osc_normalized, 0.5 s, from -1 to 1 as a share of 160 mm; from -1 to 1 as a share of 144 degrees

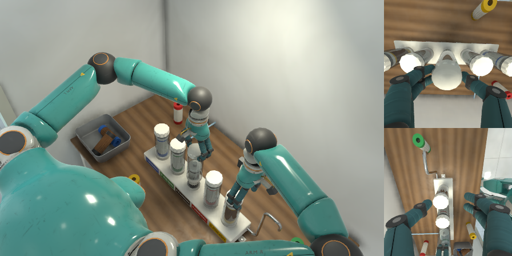R 372 -259 302, 0 0 -100, -98 20 0, 61, tips 0 -40 146, 12 39 147, -12 38 147. L 447 -29 258, 1 1 -100, 22 98 1, 47, tips 0 31 145, 12 -32 146, -12 -33 146. Base. Camera -143 -412 1128, 56 38 -73, 60 -80 4

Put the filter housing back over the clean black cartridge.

[0.000, 0.000, 0.000, 0.000, 0.000, 0.000, 0.02, 0.000, 0.000, 0.000, 0.000, 0.000, 0.000, 0.000, 0.000, 0.000, -0.002, 0.003, -0.274, 0.000, 0.000, 0.000, 0.50, 0.000, 0.000, 0.000, 0.000, 0.000, 0.000, 0.000, 0.000, 0.000, 0.000, 0.000, 0.000]
